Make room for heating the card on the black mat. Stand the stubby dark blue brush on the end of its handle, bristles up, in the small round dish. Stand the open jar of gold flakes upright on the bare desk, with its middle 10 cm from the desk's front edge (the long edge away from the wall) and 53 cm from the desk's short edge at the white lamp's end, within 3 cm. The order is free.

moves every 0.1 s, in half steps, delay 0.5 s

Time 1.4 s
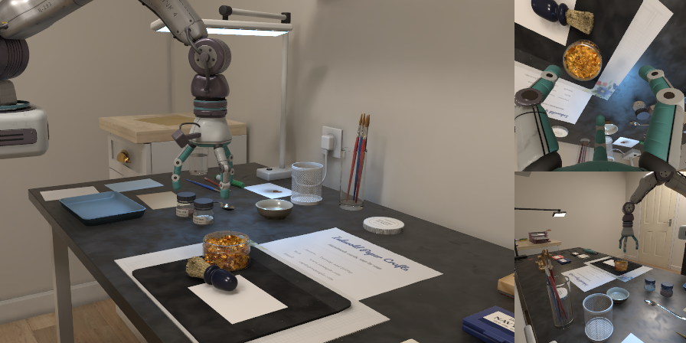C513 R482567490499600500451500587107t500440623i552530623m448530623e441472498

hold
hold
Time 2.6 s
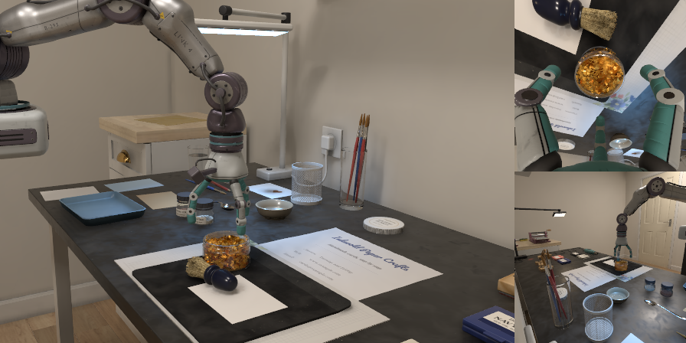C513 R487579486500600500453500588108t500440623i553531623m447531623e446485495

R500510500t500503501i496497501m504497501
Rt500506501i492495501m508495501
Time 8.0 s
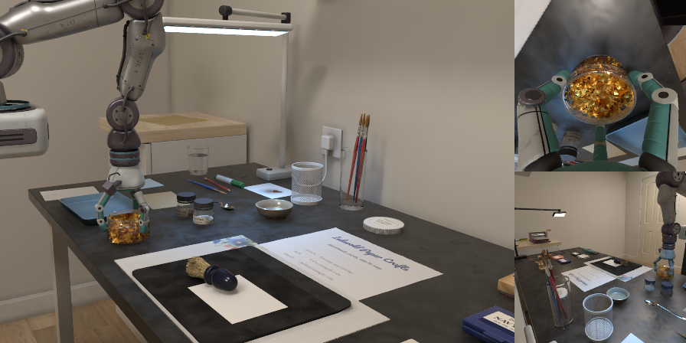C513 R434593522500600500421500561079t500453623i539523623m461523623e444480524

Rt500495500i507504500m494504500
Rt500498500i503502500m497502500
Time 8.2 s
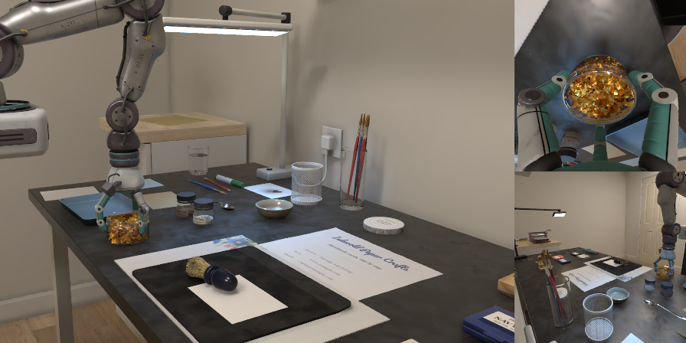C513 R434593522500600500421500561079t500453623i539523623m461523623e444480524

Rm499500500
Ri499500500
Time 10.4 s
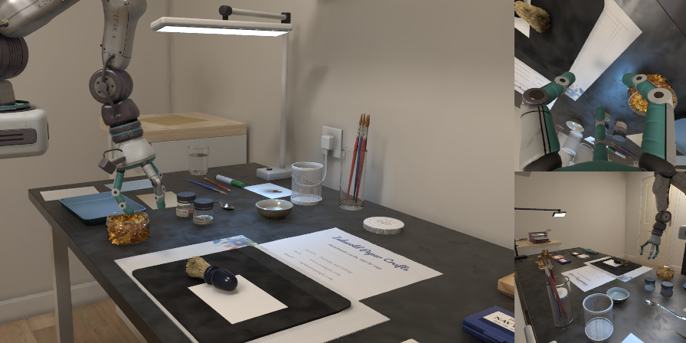C513 R452575498533594495442525577062t500458624i531518624m469518624e437466499

R538520443484508468500t500503501i504502501m497502501
R541530443486508473500t500502500
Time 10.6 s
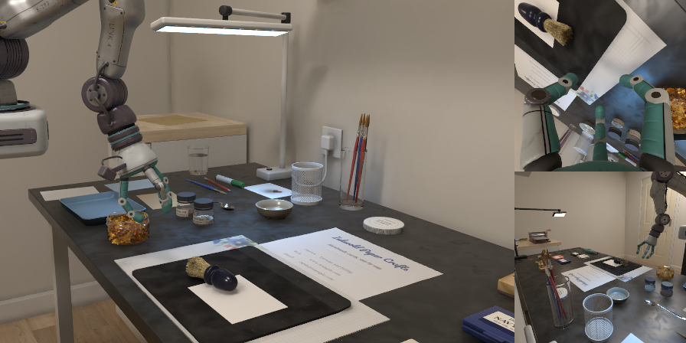C513 R458576489548587488451537578055t500464623i529516623m471517623e439471494

R537536445489508480500
R526532460493506489500
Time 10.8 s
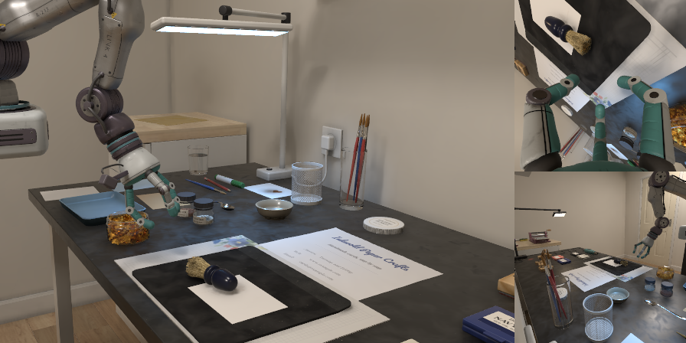C513 R461577485556582484456545578048t500464623i525514622m475514622e441476490

R517524475498504496500
R507512488
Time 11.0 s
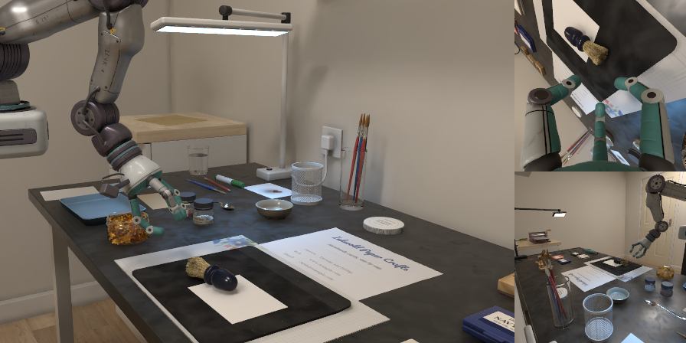C513 R467579477566571477466556575045t500468623i524514623m476514623e443484486

hold
hold
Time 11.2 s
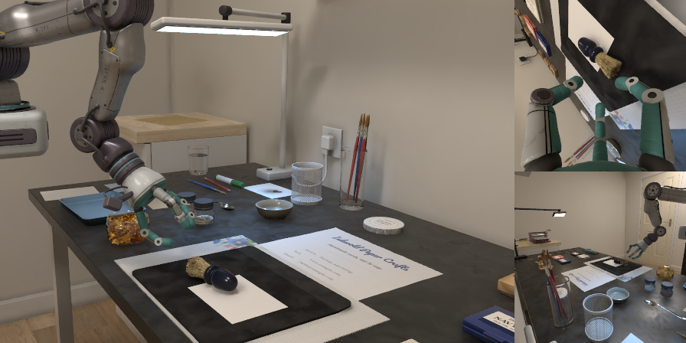C513 R470581473570566473471561574049t500468623i527515623m474515623e444491482

hold
R509506496498500499500
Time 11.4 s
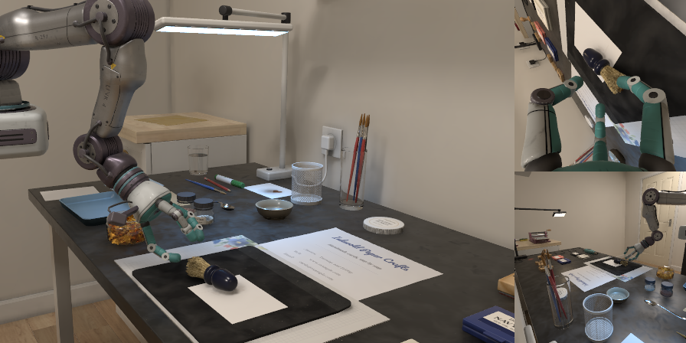C513 R473585468571563470475563573050t500468623i527516623m473515623e444494481

R519512491
R526520487497498501500
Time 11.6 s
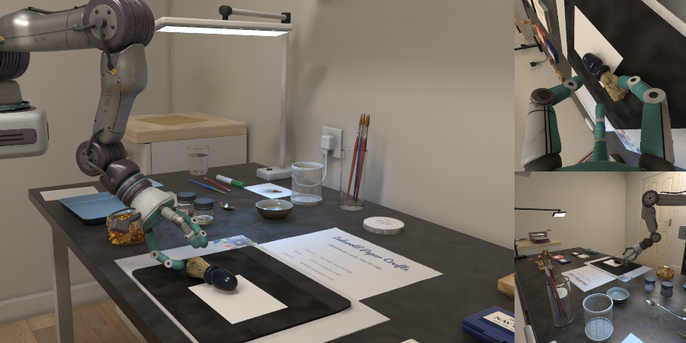C513 R473585468571563470475563573050t500468623i528516623m473516623e444494481

R526524487
R522522490
R516520493i499500500m501499500
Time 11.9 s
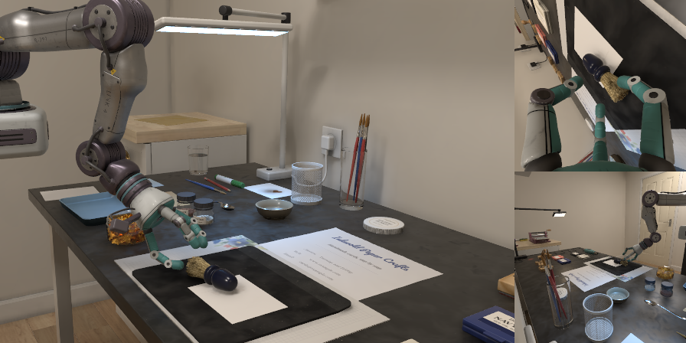C513 R473586468571563470475563573050t500468623i528516623m473516623e444495481

R509514496t500504499i494497498m506497498
R503510499t500507498i492495497m510494497
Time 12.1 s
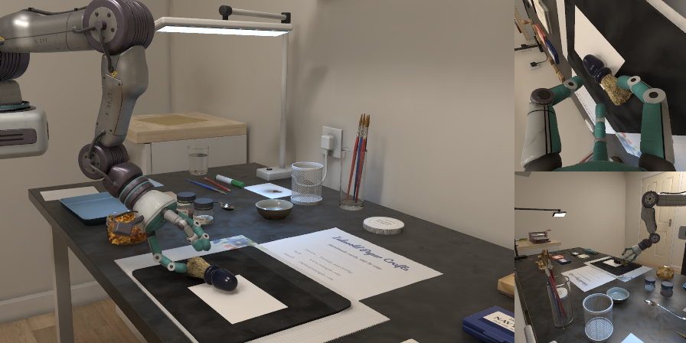C513 R476587466572563469475564573050t500468623i528516623m473516623e444496480

R500512500t500509498i490494497m512493496
R502514501t500508498i491495498m510494497
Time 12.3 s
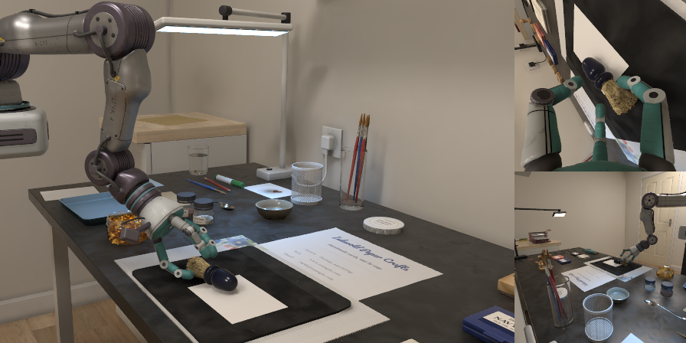C513 R479590465572563469474564572050t500468623i528516623m473516623e444498480

Rt500507499i494496499m508496498
R503508502t500500502i507504503m496503502
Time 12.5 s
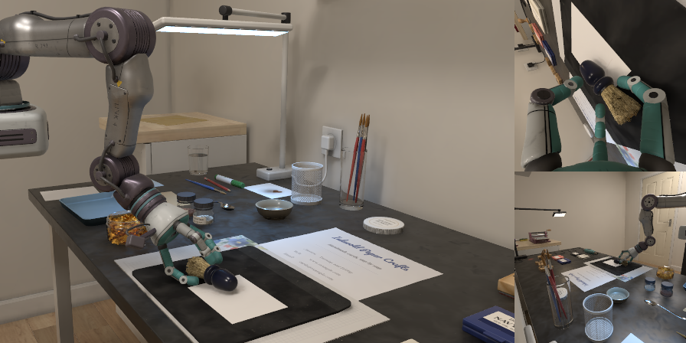C513 R480592464572563469475565572048t500468623i525515623m474515623e444500480

Rt500500503i507504503
Rt500498501i501501501m501499500
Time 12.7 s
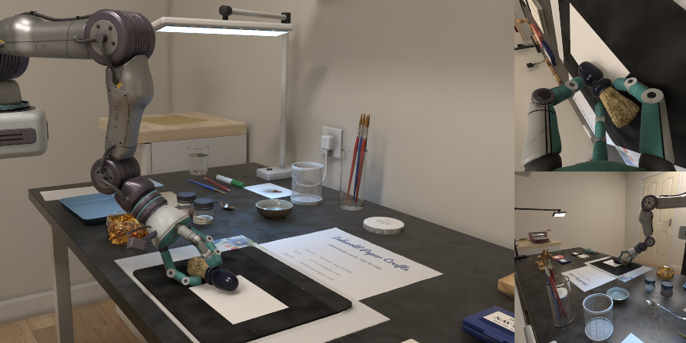C513 R480592464571563469474564572036t500473622i520512621m480512621e444501480

Rt500502499i497498500m508496498
Rt500506497i494496498m512493496
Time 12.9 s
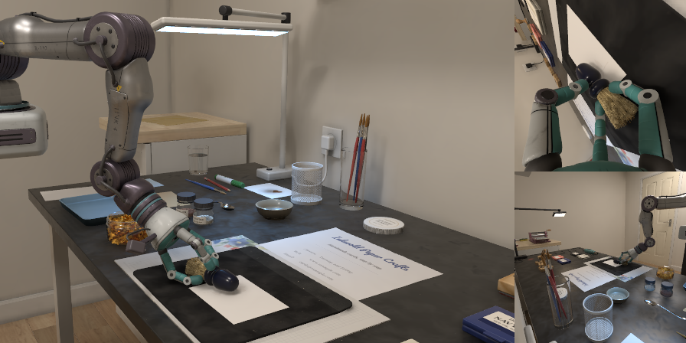C513 R480593464571563469474564572028t500478621i516509620m482510621e444501480

hold
Rt500504498
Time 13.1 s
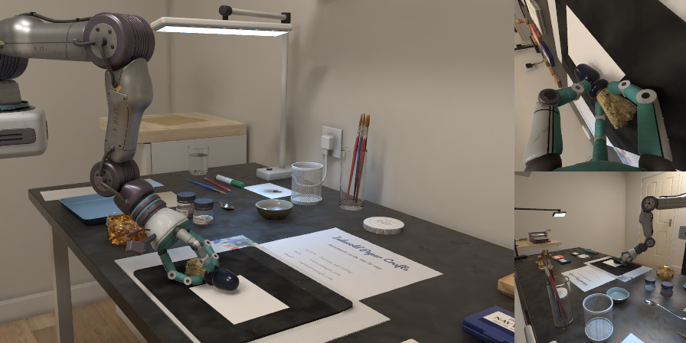C513 R480593464571563469474565572029t500478622i516509620m480511622e444501480

hold
hold
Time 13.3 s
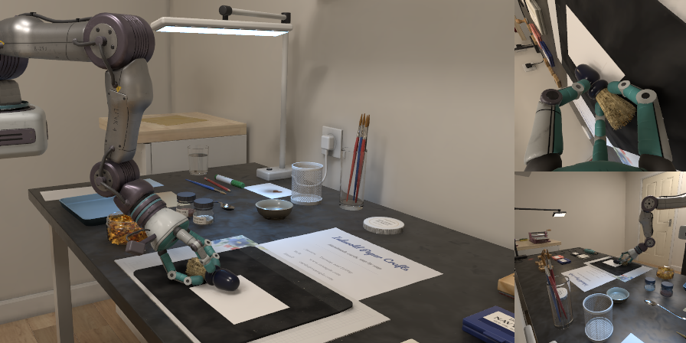C513 R480593464571563469474564572029t500478623i515509620m479512622e444501480

R505492503t500503499
R506478506
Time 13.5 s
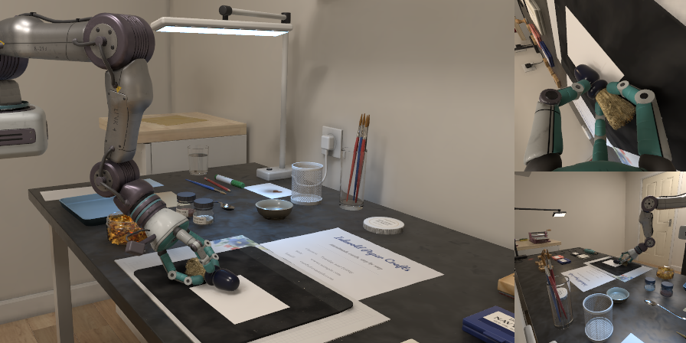C513 R480594464571563469474564572026t500479622i514508620m481511622e444501480

R506454510501498498500t500501500i495498498m508496497
R504436514t500497501i499500500m504498499
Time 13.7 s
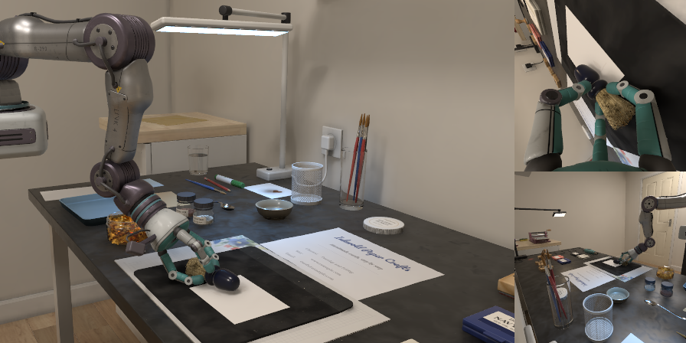C513 R480594464571563469474564572026t500480621i514508620m481511622e444501480

R506424525508500498500t500496501i501500500m502499499
R510422538516504496500t500498501i499499500m504498499
R517434561530510492500i496498499m505497498
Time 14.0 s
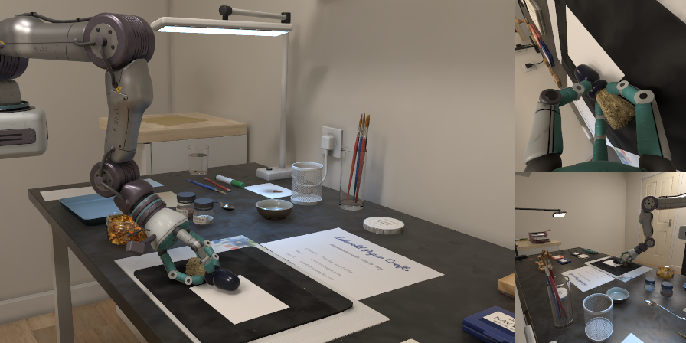C513 R480592464571563469474564572025t500481621i515509621m481511622e444499480

R524448581544516489500t500502500i495497498m506497498
R527468595554522490500t500503499i494496497m506496497
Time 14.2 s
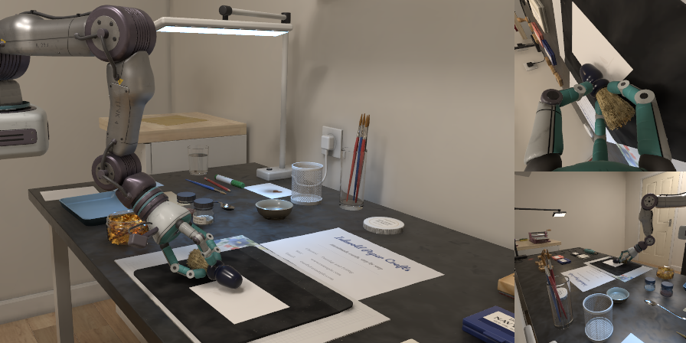C513 R481587465572563470474564572025t500482621i516509621m482511622e444493481

R530482603561524492500t500503499i493496497m507496497
R530490606563528495500t500503499i493496497m508496497
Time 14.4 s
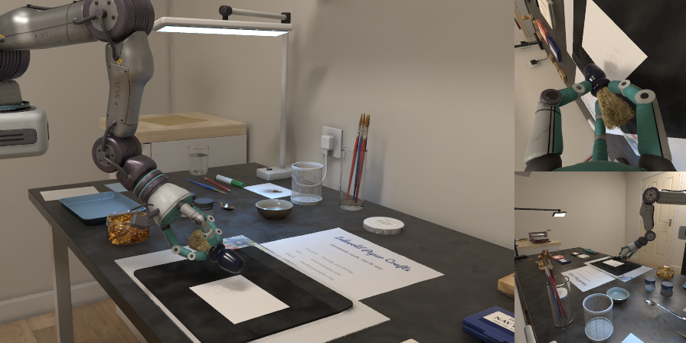C513 R482579468572563472475561575028t500479621i517510622m482511622e442484485

R529492608564528498500t500502499i493496497m507496497
R529490608563530500500
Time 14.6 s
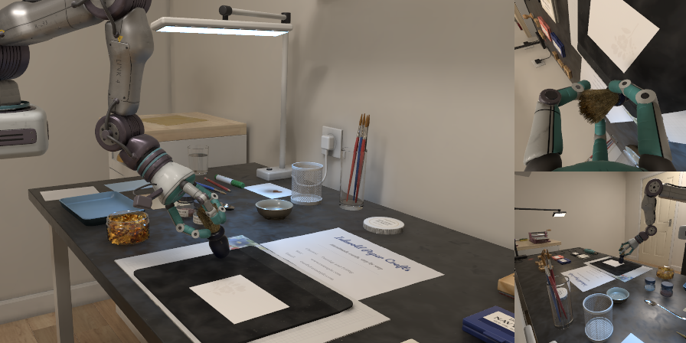C513 R484572475573564477480552583027t500479622i517510622m483510622e442478490

R529490608562530504500
R529492608560532508500
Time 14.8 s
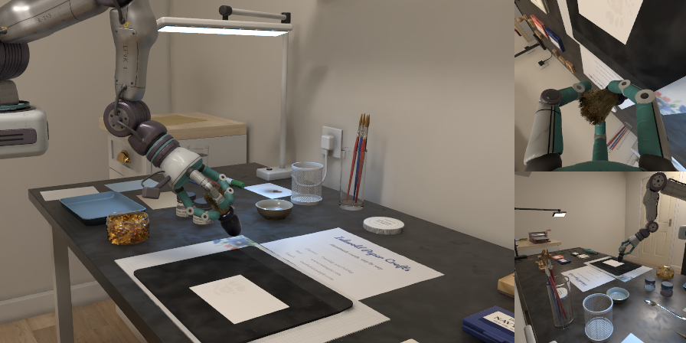C513 R487569486574566484490534593025t500481621i516510622m483510622e442475497

R529492608561534511500
R529490608560536512500
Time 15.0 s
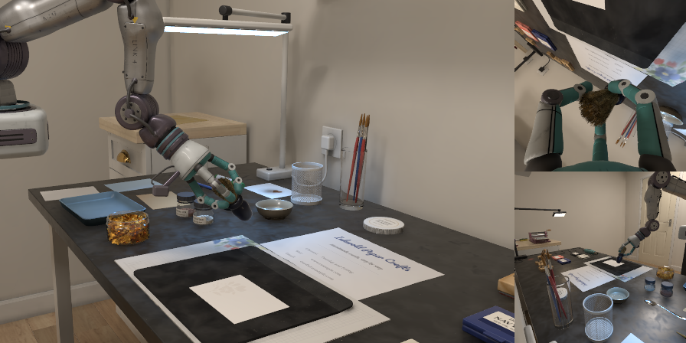C513 R490568497574567492500512599024t500482621i516509621m483510622e442473504

R528490607557536513500
R529490605555538516500
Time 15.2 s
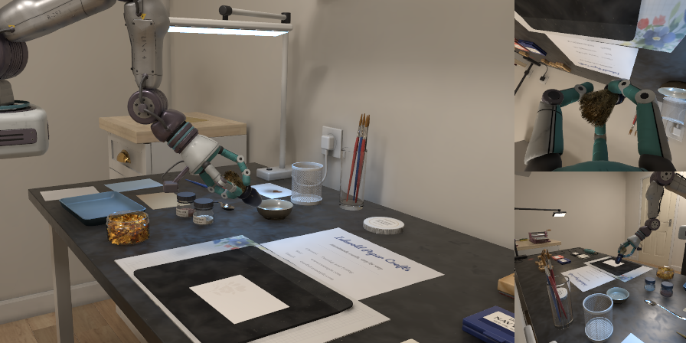C513 R493567508573568499512489599023t500483620i516509621m483510622e442472510

R529494605554538518500
R527502604552538519500
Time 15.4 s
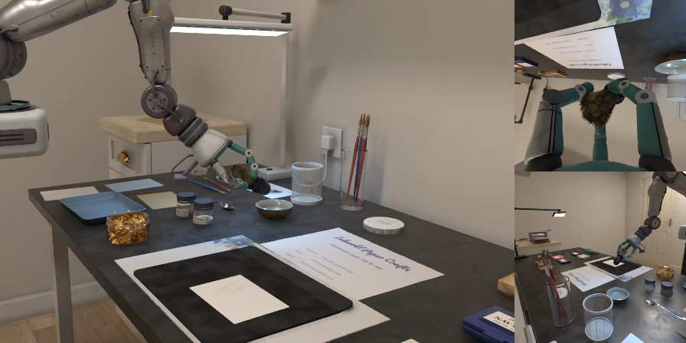C513 R497567519571570506524468592023t500483620i516509621m483510622e441472516

R524512600547536519500
R518532583533524515500
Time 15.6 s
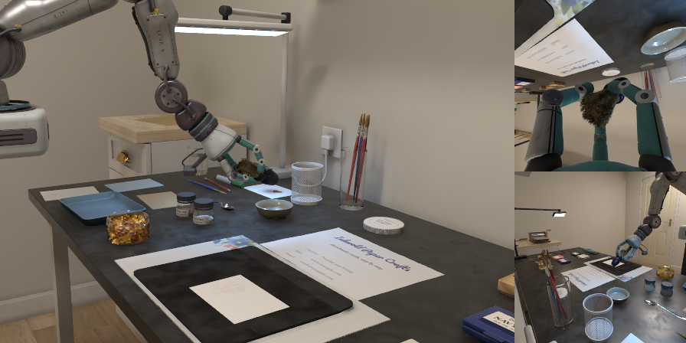C513 R501565533568572513541448575023t500483620i516509621m483510622e441472522

R513548561520512509500
R509546536
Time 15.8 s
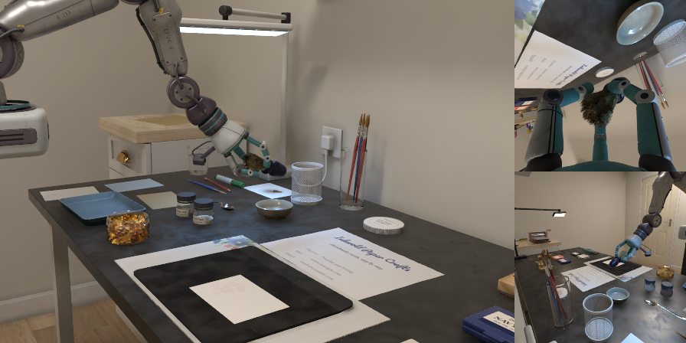C513 R503565541566573517551440561023t500483620i516509621m483510622e440473527

R503532518
R499514506
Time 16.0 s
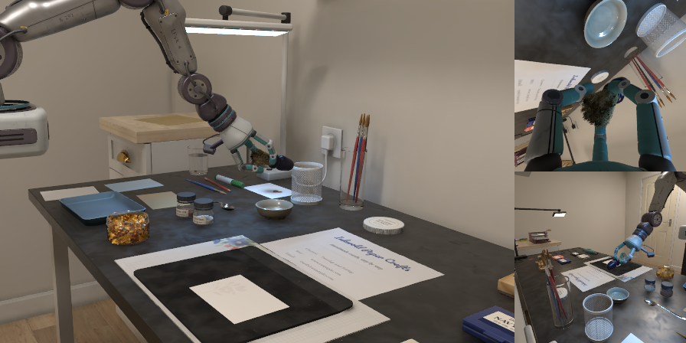C513 R506565552564574521563434542023t500483620i516509621m483510622e440477532

hold
hold
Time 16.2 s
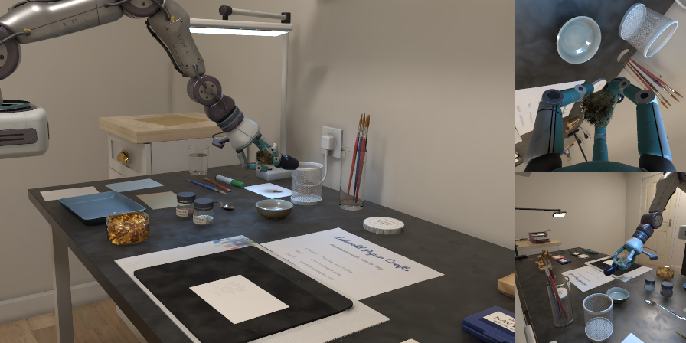C513 R508570561562575524569434530023t500483620i516509621m483510622e442483535

hold
hold
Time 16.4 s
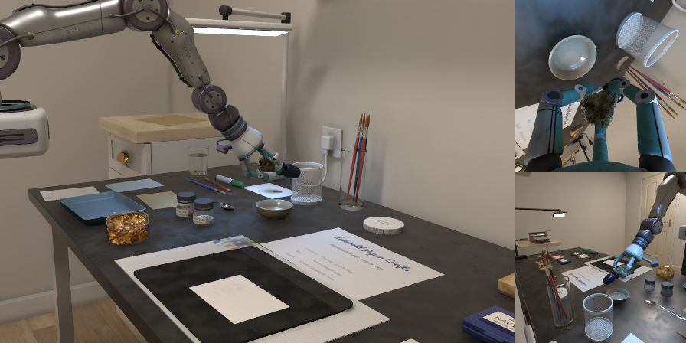C513 R510574564561575525570434528023t500483620i516509621m483510622e442487536

hold
hold
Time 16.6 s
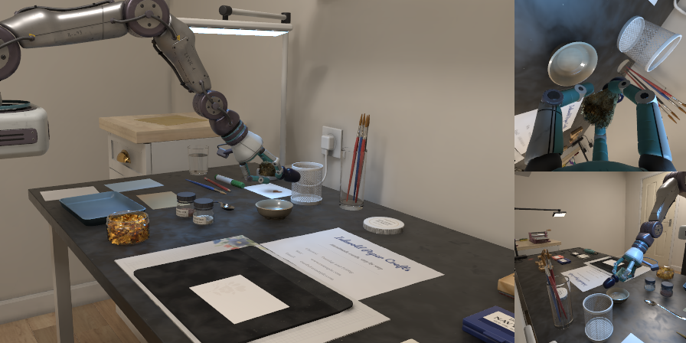C513 R509575565561575525570434528023t500483620i516509621m483510622e442488537

R500498496
hold
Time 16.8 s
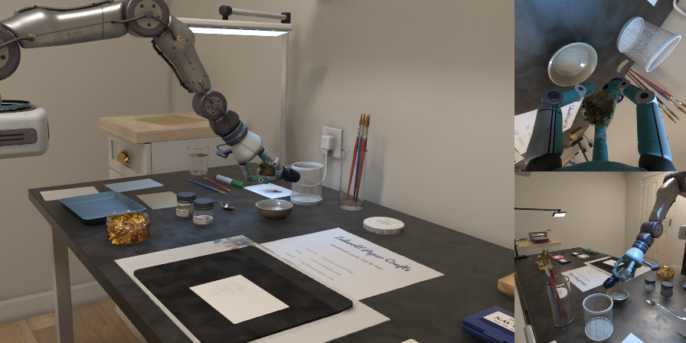C513 R509575565561575525570434528023t500483620i516509621m483510622e442488537

hold
hold
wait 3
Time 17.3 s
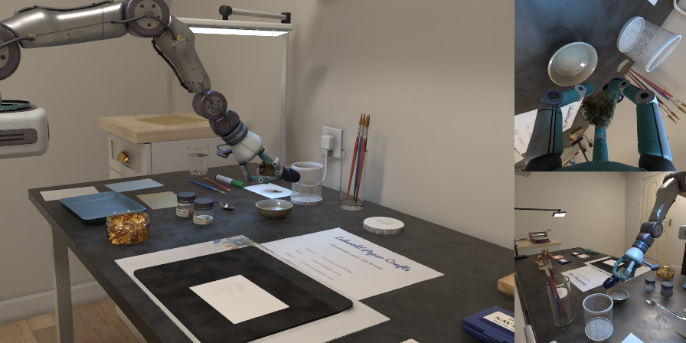C513 R510575564561575525570434528023t500483620i516509621m483510622e442488537

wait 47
R499496497489486496500
R501496498477472491500
R502494497469462489500
R504494498465458489500
R504494498463456488500
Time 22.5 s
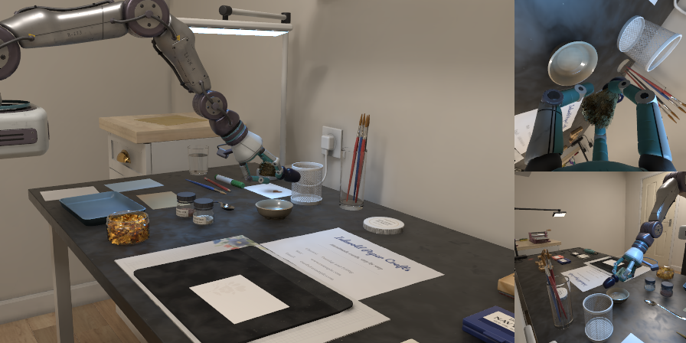C513 R510575564561575525570434528023t500483620i516509621m483510622e442488537

R502494497462456489500
R504494498464456490500
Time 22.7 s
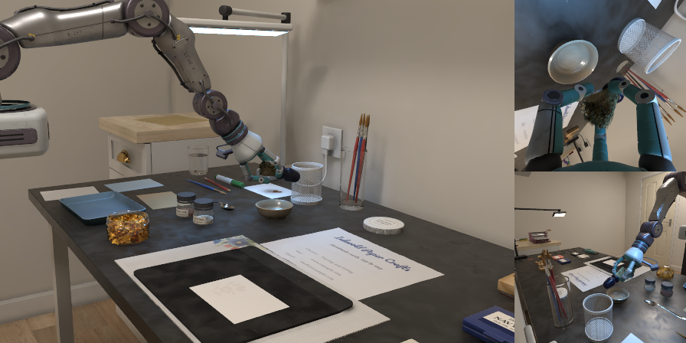C513 R510575564561575525564435540023t500483620i516509621m483510622e442487536

R504494498465454489500
R502494497465454489500
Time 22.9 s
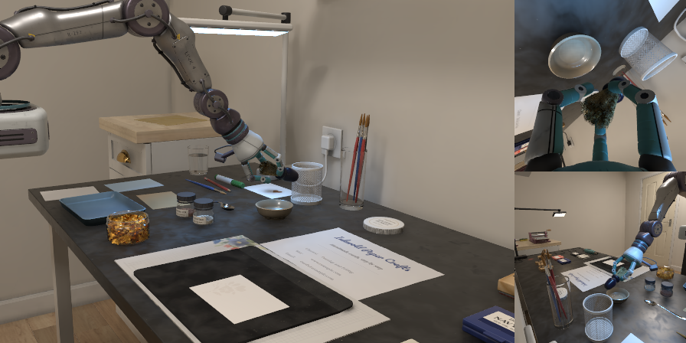C513 R510575564560576525554439558023t500483620i516509621m483510622e442487536

R504492498465454489500
R504494498465454489500
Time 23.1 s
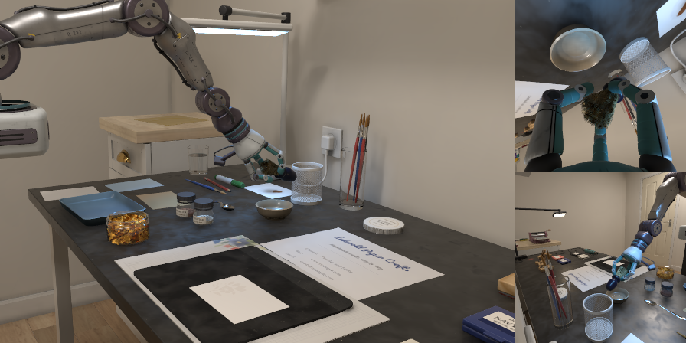C513 R510574564559577524541446574023t500483620i516509621m483510622e442487536

R502496497465454489500
R502494497467454490500
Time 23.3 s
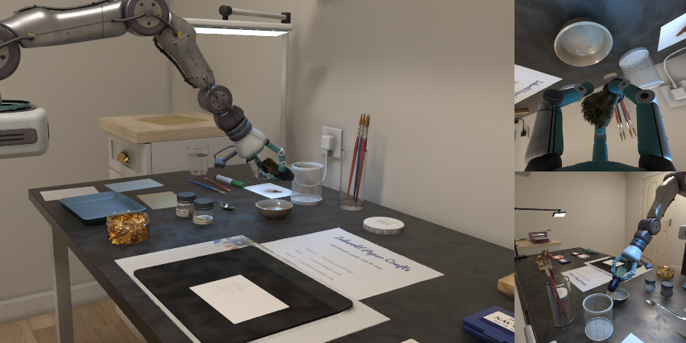C513 R511574564558578524525455586023t500483620i516509621m483510622e442487536

R504494498467454490500
R504496498467454490500
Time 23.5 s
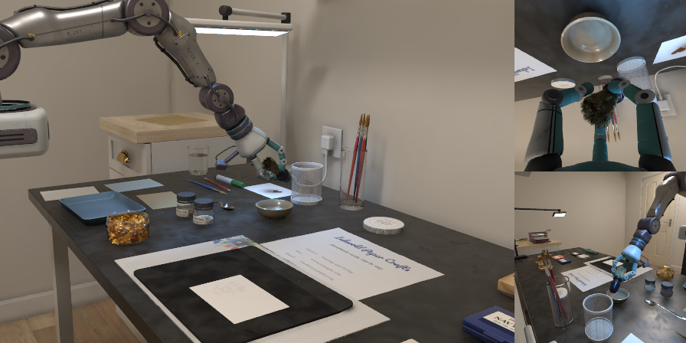C513 R511573564557579523508466594023t500483620i516509621m483510622e442487536

R504498498467452490500
R504498498467452490500
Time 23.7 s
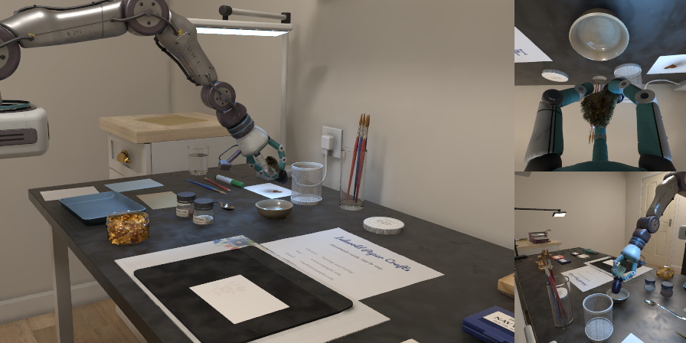C513 R512573564556580523490479597023t500483620i516509621m483510622e442487536

R502498497467452490500
R502498497468452491500
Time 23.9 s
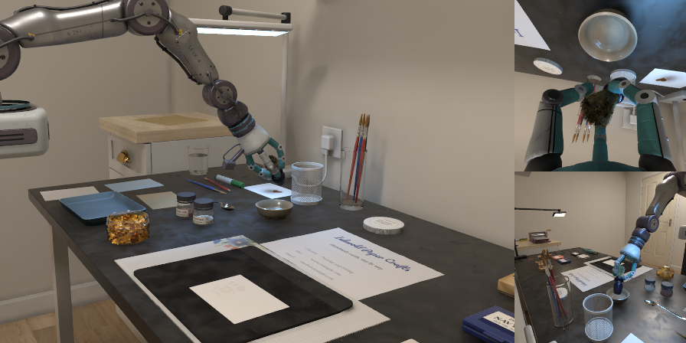C513 R512572564555580522473492596023t500483620i516509621m483510622e442487536

R502498497468452491500
R504498498468452491500
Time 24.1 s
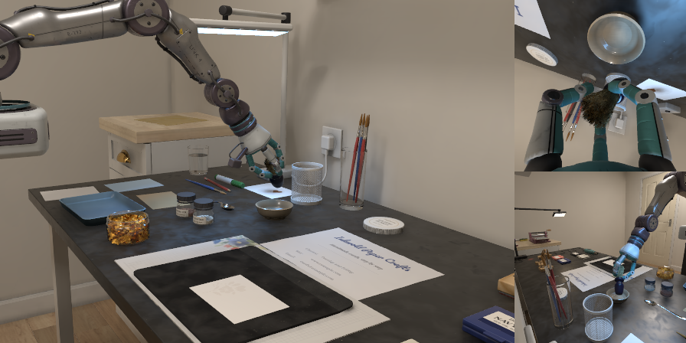C513 R512572564554581522452508588023t500483620i516509621m483510622e443487536

R504498498468452491500
R504498498468452491500
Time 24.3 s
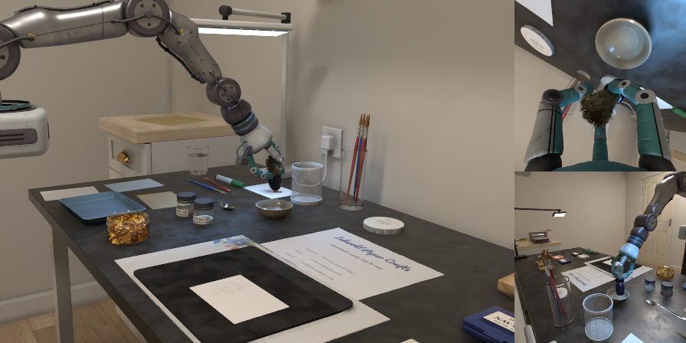C513 R513572564553582521442517579023t500483620i516509621m483510622e443488536

R502498497468450491500
R502498497468450491500
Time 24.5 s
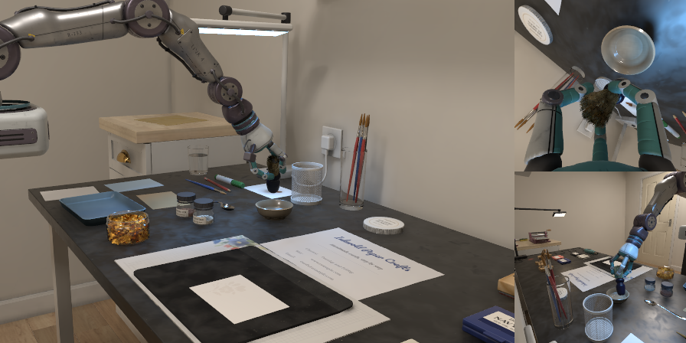C513 R513572564552583521429528565023t500483620i516509621m483510622e443488536

R504498498470452492500
R503498499474456494500
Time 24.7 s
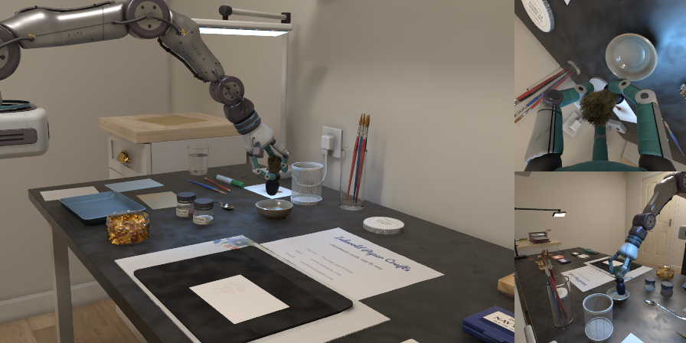C513 R514572564551583520420537547023t500483620i516509621m483510622e443489536

R501498498478462494500
R501498498487476495500
